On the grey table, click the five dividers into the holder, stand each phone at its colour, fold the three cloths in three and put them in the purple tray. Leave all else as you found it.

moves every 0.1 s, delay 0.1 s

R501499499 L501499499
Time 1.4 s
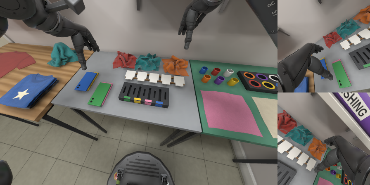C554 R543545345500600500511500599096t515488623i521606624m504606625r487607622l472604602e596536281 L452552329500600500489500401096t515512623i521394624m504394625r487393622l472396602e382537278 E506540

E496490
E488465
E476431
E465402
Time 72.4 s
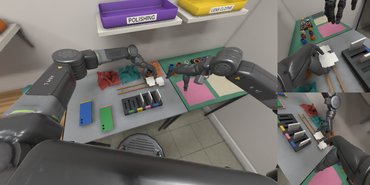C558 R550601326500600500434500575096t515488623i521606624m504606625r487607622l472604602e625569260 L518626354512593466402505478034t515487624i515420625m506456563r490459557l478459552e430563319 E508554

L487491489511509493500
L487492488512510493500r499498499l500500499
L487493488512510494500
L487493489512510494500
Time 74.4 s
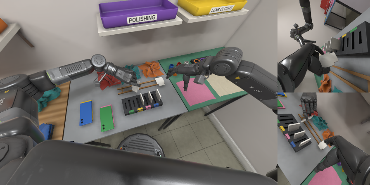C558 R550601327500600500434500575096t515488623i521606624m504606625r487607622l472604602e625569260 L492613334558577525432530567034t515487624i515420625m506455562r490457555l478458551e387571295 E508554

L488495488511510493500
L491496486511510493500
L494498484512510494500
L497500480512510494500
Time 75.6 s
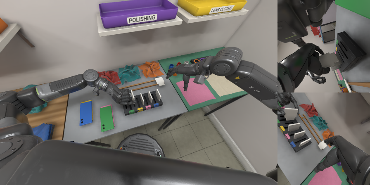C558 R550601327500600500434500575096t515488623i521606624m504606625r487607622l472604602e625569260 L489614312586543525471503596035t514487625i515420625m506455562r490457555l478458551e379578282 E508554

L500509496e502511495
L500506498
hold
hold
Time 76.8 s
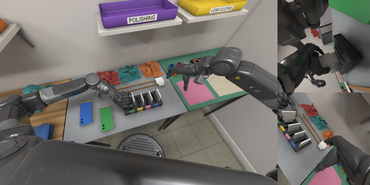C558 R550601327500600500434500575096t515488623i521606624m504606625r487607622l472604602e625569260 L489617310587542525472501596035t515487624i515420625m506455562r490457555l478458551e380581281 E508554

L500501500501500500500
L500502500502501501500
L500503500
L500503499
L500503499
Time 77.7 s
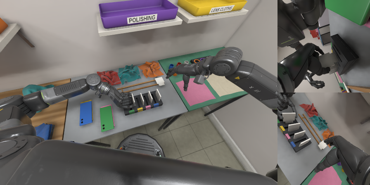C558 R550601327500600500434500575096t515488623i521606624m504606625r487607622l472604602e625569260 L490620310587542525473499596035t515487624i515420625m506455562r490457555l478458551e381582281 E508554

L500505499
L500505499
L500505500
L500504500
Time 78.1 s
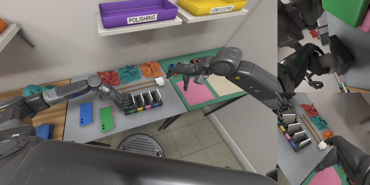C558 R550601327500600500434500575096t515488623i521606624m504606625r487607622l472604602e625569260 L489622310587542525473500596034t515487624i515420625m506455562r490457555l478458551e381583281 E508554

L500502499
L500501499
hold
L500500500
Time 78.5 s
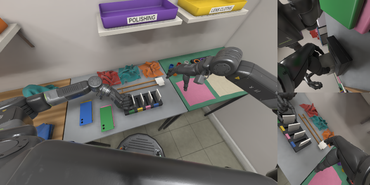C558 R550601327500600500434500575096t515488623i521606624m504606625r487607622l472604602e625569260 L490624310587542524473499596034t515487624i515420625m506455562r490457555l478458551e381584280 E508554

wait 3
Lt501488499i501512499
Lt499500500i500501500
Lt500501500i500499500
Lt500501500i500498500
Lt500502500i500498500
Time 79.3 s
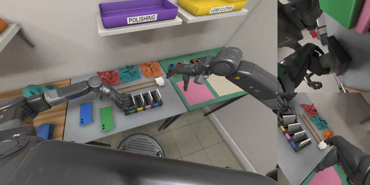C558 R550601327500600500434500575096t515488623i521606624m504606625r487607622l472604602e625569260 L490624310587542524473499596037t515489625i515418626m506455562r490457555l478458551e381584281 E508554

Lt500502500i500498500
Lt500508500i500493500m500501504r500502504l501501503
Lm500502507l500501503
Lt500505500m500501508r500502507l501502506
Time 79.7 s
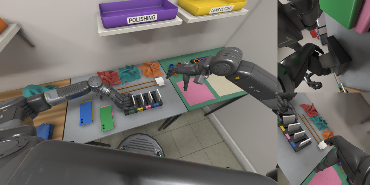C558 R550601327500600500434500575096t515488623i521606624m504606625r487607622l472604602e625569260 L489624310587542525473499596044t515494625i515413626m506456564r490458557l478459552e381584281 E508554

Lm500500507r500500504l500501503
Lm500500505r500500503
Lr500500502l501500502
Lr500500502l501500502
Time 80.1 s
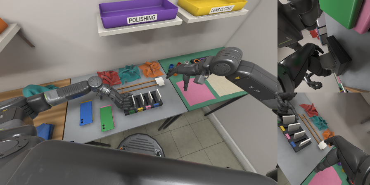C558 R550601327500600500434500575096t515488623i521606624m504606625r487607622l472604602e625569260 L489624310587542525473499596048t515497625i515410626m506457574r490459563l478461557e381584281 E508554

Lm500500501r500500502
Lr500500502l500500502
hold
Lr500501501
L499496499t500496500i500504500
L497491498
L496484498i500504500
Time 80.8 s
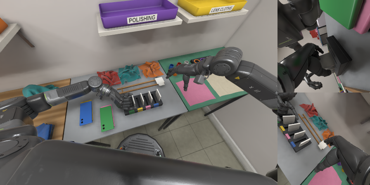C558 R550601327500600500434500575096t515488623i521606624m504606625r487607622l472604602e625569260 L489624310587542524473499596047t515496625i515411626m506457574r490460566l478461559e381584280 E508554

L495478498t501500500i500501500
L495476499499499501500t501494500i501506500m500500499r500500499l501500499
L499478502497497502500t500499500i500501500m500499500r501500500l501500500
L504484507494495503500t500496500i501504500m500500499r500499500
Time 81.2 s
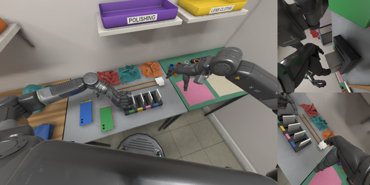C558 R550601327500600500434500575096t515488623i521606624m504606625r487607622l472604602e625569260 L487615310587543525473500596042t515493625i515415626m506457574r490460566l478461559e379580279 E508554

L510490512491493505500t500501500i500498500m500500501r500500501e505496512
L514496514489491506500i500498500e509498516
L515497515488490506500t500501500e511499516
L515497515488490506500
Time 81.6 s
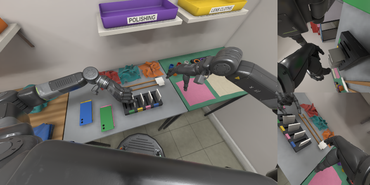C558 R550601327500600500434500575096t515488623i521606624m504606625r487607622l472604602e625569260 L491611315581552528463509592039t515491625i515416626m506457574r490460566l479461559e381578284 E508554

L515497516489490506500
L516498516489490507500
L515498516488490507500
L515497516488490506500
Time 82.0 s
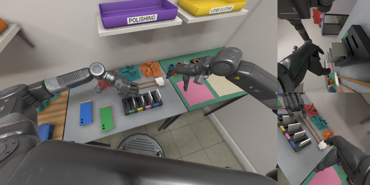C558 R550601327500600500434500575096t515488623i521606624m504606625r487607622l472604602e625570260 L498611323570566528447521582040t515491625i515415626m506456575r490460566l479461559e388578293 E508554

L515497516488490506500
L515497516489490507500
L516497515489490507500e516490519
L516497516489490506500e517489518
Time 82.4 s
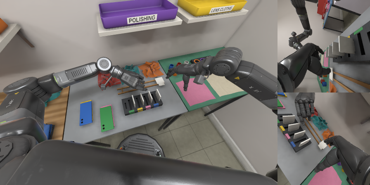C558 R550602327500600500434500575096t515488623i521606624m504606625r487607622l472604602e625570260 L503611329560576525435528570040t515491625i515415626m506456575r490460566l479461559e393577299 E508554

L515497516488490506500
L515498516488490506500
L515500515489490506500
L515501515489490507500
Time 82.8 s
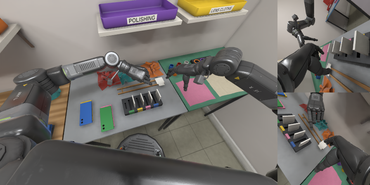C558 R550602327500600500434500575096t515488623i521606624m504606625r487607622l472604602e625570260 L510611336549585519422532554040t515491625i515415626m506456575r490460566l479461559e401573306 E508554

L514502514489490507500
L514504512489491506500
L514506512488491506500
L514506512488490506500
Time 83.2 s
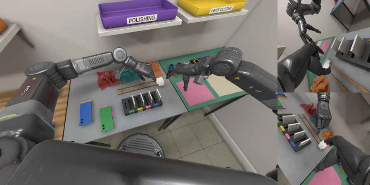C558 R550602327500600500434500575096t515488623i521606624m504606625r487607622l472604602e625570260 L516613342538592510413532537040t515491625i515415626m506456575r490460566l479461559e410570312 E508554

L514506512489490507500e522491511
L514506512489490507500e524491511
L514506512489490506500e524494509
L513507512489490506500
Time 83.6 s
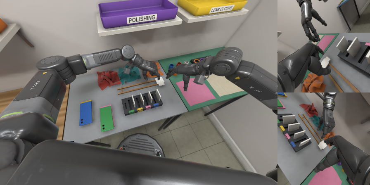C558 R550601327500600500434500575096t515488623i521606624m504606625r487607622l472604602e625569260 L522616347527596498406527518040t515491625i515415626m506456575r490460566l479461559e420567316 E508554

L513507512489490506500
L514507513489490506500
L514506513489490507500
L513507513488490507500
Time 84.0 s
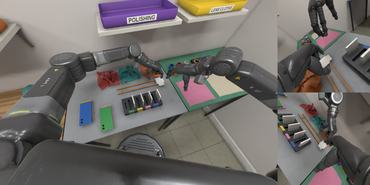C558 R550601327500600500434500575096t515488623i521606624m504606625r487607622l472604602e625569260 L528620352520597484402520500040t515491625i515415626m506456575r490460566l479461559e431566319 E508554

L513507512488491506500
L513508512489491506500
L512509512490491506500
L510511509492492505500
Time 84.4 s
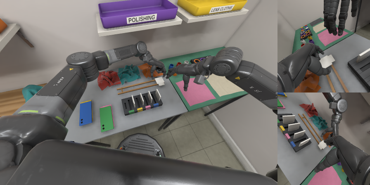C558 R550601326500600500434500575096t515488623i521606624m504606625r487607622l472604602e625569260 L534624358513594468402507481040t515491625i515415626m506456575r490460566l479461559e450567320 E508554

L507514506494494504500
L503515503497497502500
L500515501499499501500
L499512500
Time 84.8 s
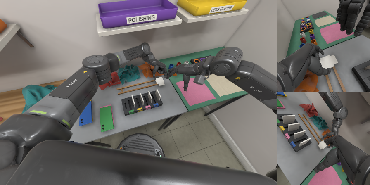C558 R550601326500600500434500575096t515488623i521606624m504606625r487607622l472604602e625569260 L537630360511591461403500474040t515491625i515415626m506456575r490460566l479461559e459570318 E508554

L499507499
L499505499
L499504499
L499503499
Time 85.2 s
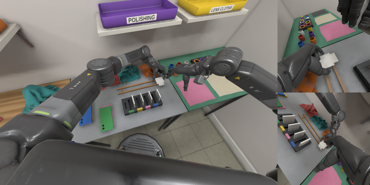C558 R550601326500600500434500575096t515488623i521606624m504606625r487607622l472604602e625569260 L537633360510591461403500474040t515491625i515415626m506456575r490460566l479461559e460572317 E508554

L499502499
L499501499
hold
hold
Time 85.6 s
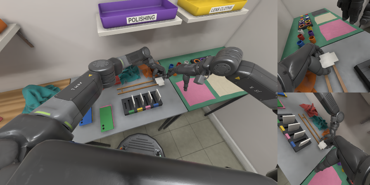C558 R550601326500600500434500575096t515488623i521606624m504606625r487607622l472604602e625569260 L537635360510591461403500474040t515491625i515415626m506456575r490460566l479461559e461573316 E508554

hold
hold
hold
L498498499
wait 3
Lt500496500i500504500
L500499499
Lt500496500i500504500
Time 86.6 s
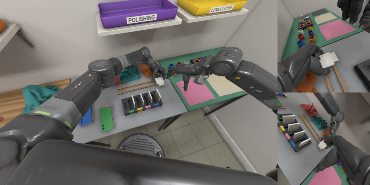C558 R550601326500600500434500575096t515488623i521606624m504606625r487607622l472604602e625569260 L537635360510591461403500474038t515489625i515417626m506456575r490460566l479461559e461573316 E508554

Lt500501500i500501500
Lt500493499i500508499m500500498r500500499l500500499
Lt501484498i501516498m500500497r500500497l500500497
Lt501478497i502521497m500500497
Lm500500497r500500497
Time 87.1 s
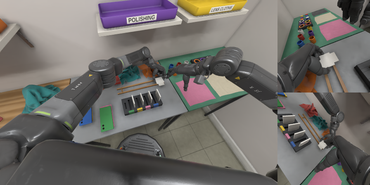C558 R550601326500600500434500575096t515488623i521606624m504606625r487607622l472604602e625569260 L537635360510591461403500474034t515487624i515420625m506456572r490460564l479461558e461573316 E508554

Lt501477496i502523496m500500497r500500497l501499498
Lm500500497r500500497l501499498
L499498499m500500497r500500497l501499498
L499493499m500500497r500500497l500500498
L499487499
